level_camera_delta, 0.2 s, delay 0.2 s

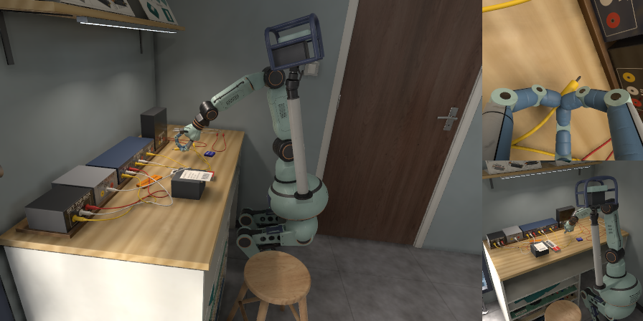R -272 527 1354, -56 83 2, -37 -28 89, 1, tips 0 -10 132, 5 3 129, -8 6 132. Base. Camera 569, 3 39 92, 100 -7 0

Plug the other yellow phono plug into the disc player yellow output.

R498474479496501500499t500509494i492496494m512492491 B500500500
